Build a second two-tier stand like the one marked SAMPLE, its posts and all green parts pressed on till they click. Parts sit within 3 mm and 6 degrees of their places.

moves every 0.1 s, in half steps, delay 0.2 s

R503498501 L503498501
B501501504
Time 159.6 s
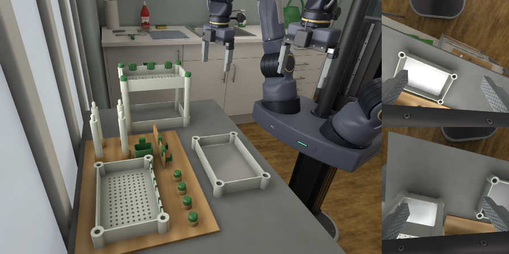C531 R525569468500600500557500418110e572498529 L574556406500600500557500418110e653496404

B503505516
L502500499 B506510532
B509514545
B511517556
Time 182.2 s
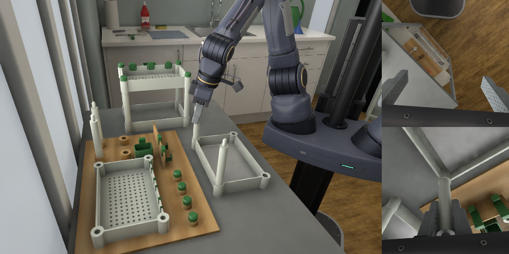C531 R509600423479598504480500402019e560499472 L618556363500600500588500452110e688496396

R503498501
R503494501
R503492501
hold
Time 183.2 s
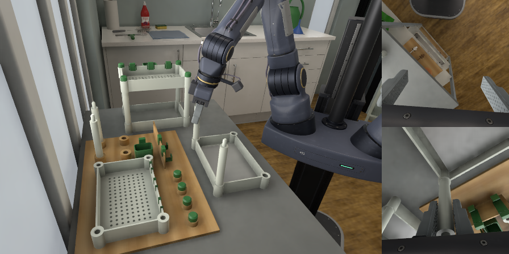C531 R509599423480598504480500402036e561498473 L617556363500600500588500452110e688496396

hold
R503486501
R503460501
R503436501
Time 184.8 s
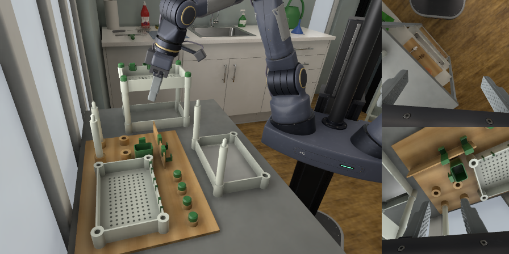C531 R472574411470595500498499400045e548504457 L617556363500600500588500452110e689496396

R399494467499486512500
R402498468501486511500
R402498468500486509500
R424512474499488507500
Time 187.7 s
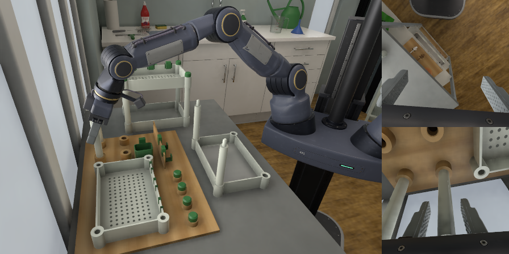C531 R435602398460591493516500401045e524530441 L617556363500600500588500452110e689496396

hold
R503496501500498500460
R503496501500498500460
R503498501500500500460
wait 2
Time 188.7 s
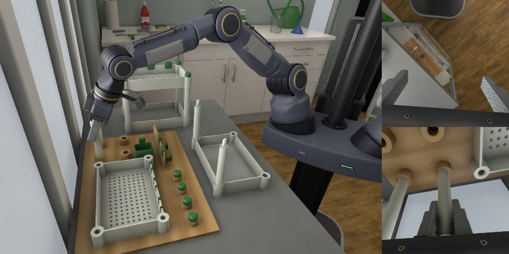C531 R435602398460591493517500401019e525529441 L617556363500600500588500452110e689496396

R503470501
R506446499
R513430500
R532428497
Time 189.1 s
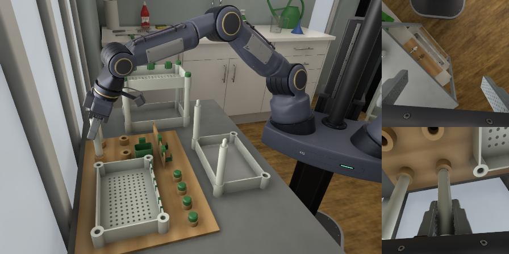C531 R435596398460591493517500401019e526528441 L617556363500600500588500452110e689496396

R561438491500502500500
R587454489500504500500
R599474487500504500500
R604488484
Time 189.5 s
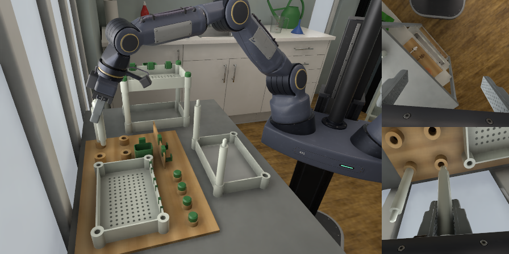C531 R444584397460591493516500401019e535517444 L617556363500600500588500452110e689496396

R605494486502502499500
R604492487502504499500
R604492484500504500500
R604492484500504500500
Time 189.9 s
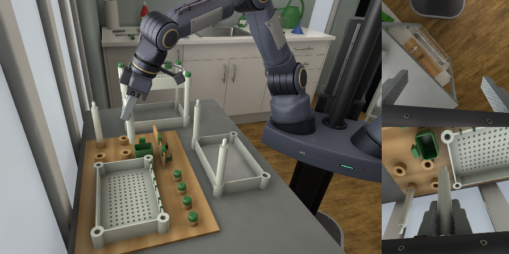C531 R467581393459591494514500401019e547506449 L617556363500600500588500452110e689496396

R601492486
R601492486499502498500
R603492485499504498500
R604492484
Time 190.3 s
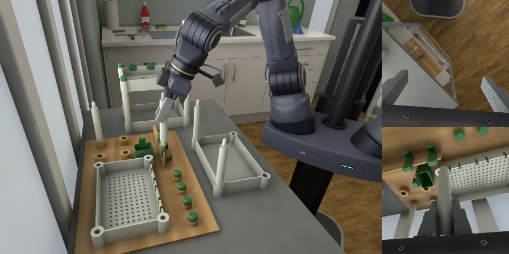C531 R489580390459591495511500401019e556501455 L617556363500600500588500452110e688496396

R603492485502502499500
R604492484500504500500
R603492485500504500500
R603494485
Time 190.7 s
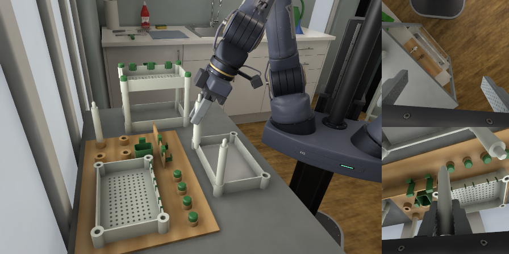C531 R512578386459591496509500400019e561498458 L617556363500600500588500452110e688496396

R604494487500502500500
R601494486500504500500
R601496486
R595516487501502497500
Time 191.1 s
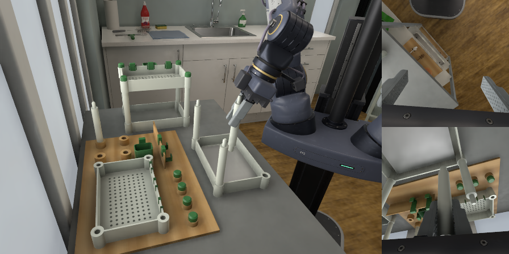C531 R534577383458591497507500400019e564497458 L618556363500600500588500452110e688496396

R578546489
R553562493500502500500
R523558497
R507540501
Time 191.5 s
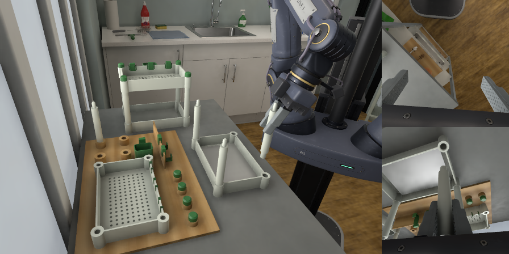C531 R553584380459591498505500400019e568497450 L618556363500600500588500452110e688496396

R501518502
hold
hold
hold
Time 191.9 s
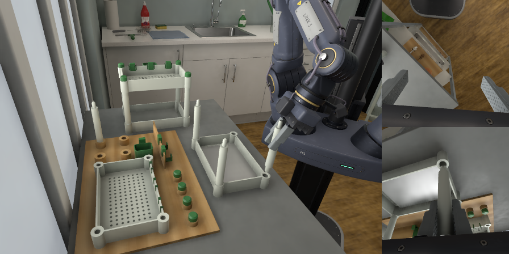C531 R554591380459591498505500400019e568498447 L618556363500600500588500452110e688496396

hold
hold
R499498503
hold
R499500503
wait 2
R501508502
R502518504
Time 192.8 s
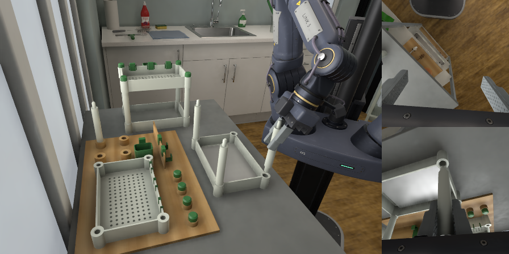C531 R554591380459591498505500400019e568498448 L618556363500600500588500452110e688496396

R500522504
R501520502
R501522502e493508486
R501526502499500498500
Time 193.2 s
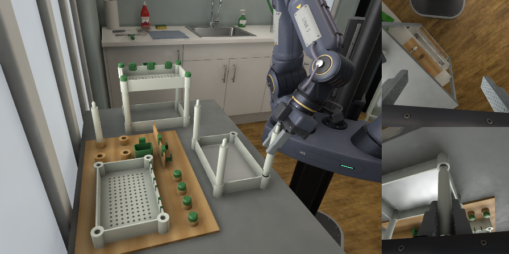C531 R554595380459591498505500400019e568498445 L618556363500600500588500452110e688496396

R501526502
R501522502
R501522502
R501530502
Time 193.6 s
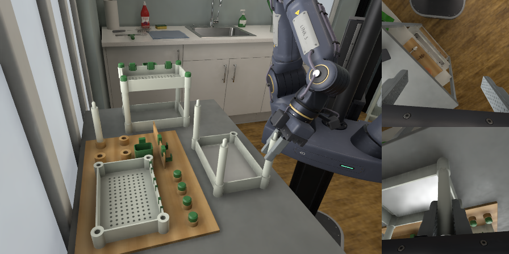C531 R554600380460591498504500400019e567499443 L618556363500600500588500452110e688496396

hold
R501532502
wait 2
R501518502
R501506502
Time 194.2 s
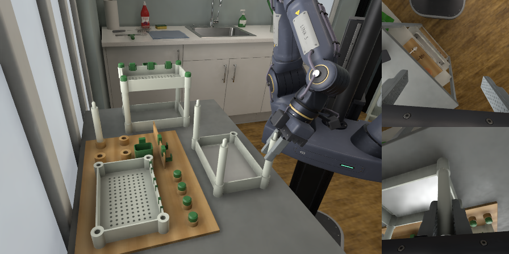C531 R554600380459591498504500400019e567499443 L618556364500600500588500452110e688496396

R501500502
R501494502
hold
hold
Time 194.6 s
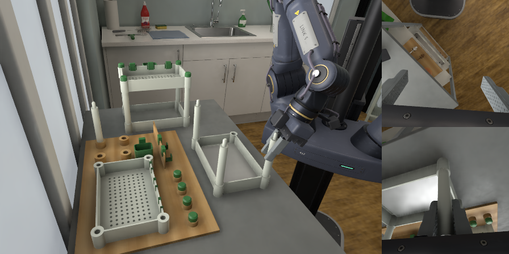C531 R554600380460592498504500400019e567499443 L617556363500600500588500452110e688496396

R503494501501500502526
hold
hold
hold
R502498504
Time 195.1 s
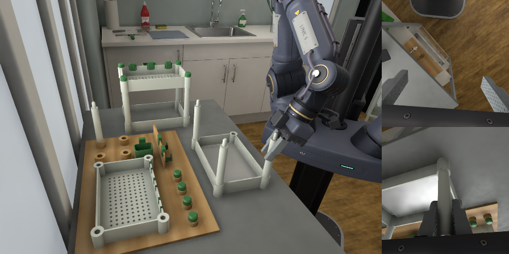C531 R554599380460591498504500400026e567499443 L617556363500600500588500452110e689496396

hold
R501496502
R501474502
R501448502
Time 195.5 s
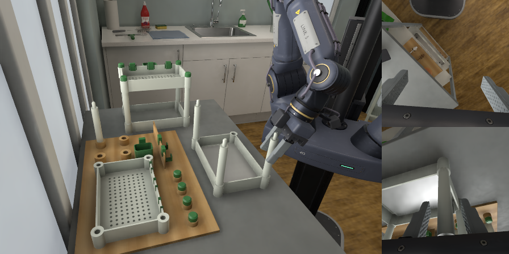C531 R554599380459591499504500400045e567499443 L618556363500600500588500452110e688496396

R501430502
R497422504
R484424508
R464434512
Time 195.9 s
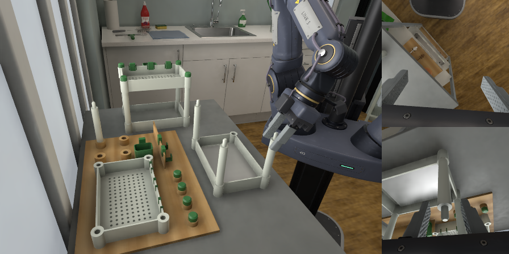C531 R554585380459591498504500400045e567497451 L618556363500600500588500452110e688496396

R435462522500502500500
R412486530500504500500
R404496532
R404498532500504500500
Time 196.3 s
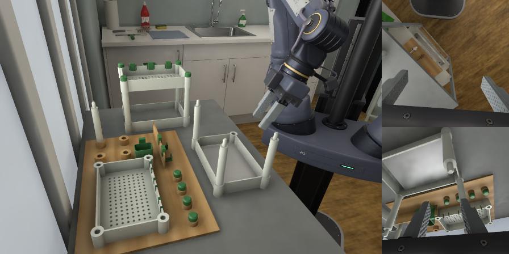C531 R540575384460591499503500400045e564497459 L618556363500600500588500452110e688496396

R404498532
R403496530
R404496532499502503500
R402496533499504503500
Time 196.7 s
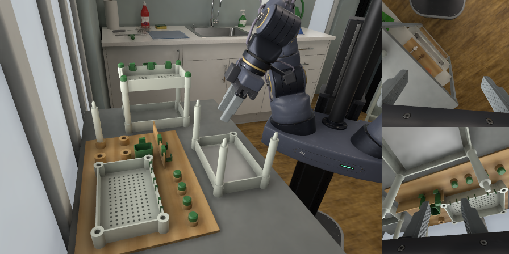C531 R516575392460592500501500400045e562498463 L617556363500600500588500452110e688496396

R406496531500504500500
R406496531
R402498533500502500500
R406496531499502503500
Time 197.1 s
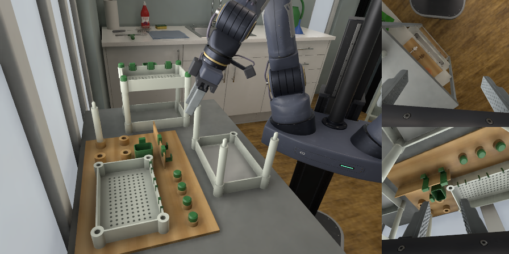C531 R497575398460592501499500400045e559499462 L617556363500600500588500452110e689496396

R406496531499504503500
R406496531
R404496532500502500500
R404496532500504500500
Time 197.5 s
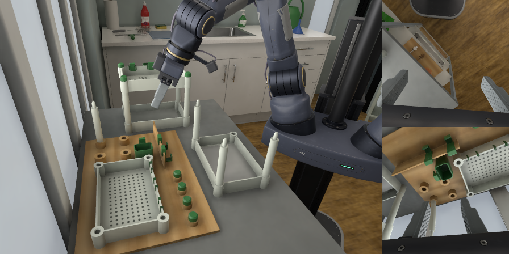C531 R475574404460591501497500400045e553502457 L617556363500600500588500452110e689496396

R404496532
R406496531499502503500
R406496531499502503500
R406496531500502500500
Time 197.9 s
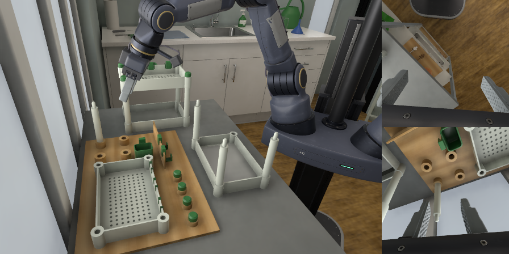C531 R454574411460592502495500400045e543509451 L617556363500600500588500452110e689496396

R405498529500504500500
R411504528
R444522518
R478534509
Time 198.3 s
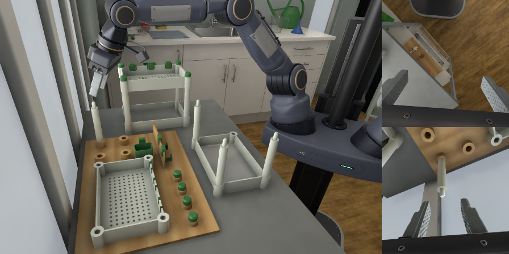C531 R433575417461592503493500400045e528523445 L617556363500600500588500452110e689496396

R496520502
R501504502
hold
hold
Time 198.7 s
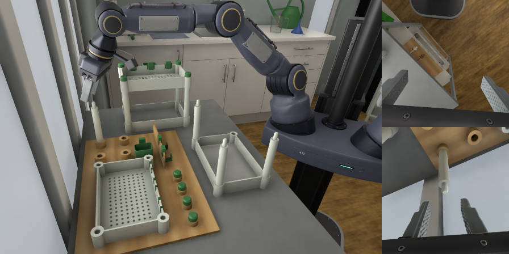C531 R429580418460592503493500400045e526526445 L617556363500600500588500452110e689496396

hold
hold
R504496500
R506494499
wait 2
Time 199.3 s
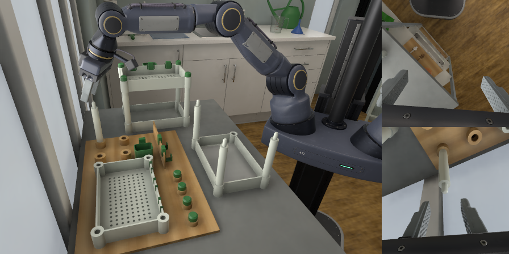C531 R429579418460592503493500400045e526526445 L617556363500600500588500452110e689496396

hold
R503518501
R503540501
R501558502500502500500
R501564502
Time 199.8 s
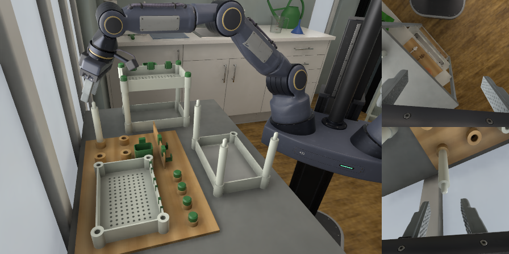C531 R430582418460592503493500400045e526526445 L617556363500600500588500452110e689496396

R503562501
R504554500499500503500
R504540500
R503524501
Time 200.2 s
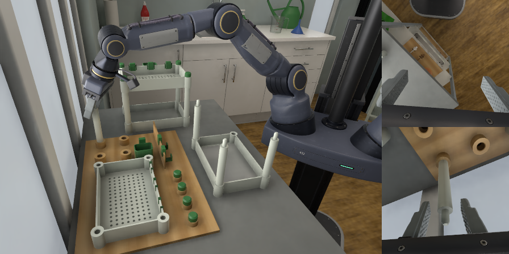C531 R429596418460591503492500400045e525528444 L617556363500600500588500452110e689496396

R503512501
hold
hold
R503496501
